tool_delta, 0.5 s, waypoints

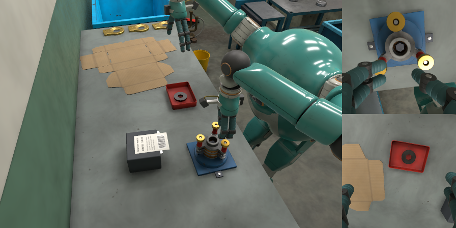R 17 444 874, 0 100 0, 41 0 -91, 126, tips 0 -75 146, 12 74 147, -12 74 147. L 157 569 517, 0 100 0, -5 0 100, 36, tips 0 27 146, 12 -26 146, -12 -26 147. Base. Camera 715, -1 70 72, 100 1 0

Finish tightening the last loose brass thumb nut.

R500500500 L507527499500500377499t500500500i500501500m500501500 B500500500
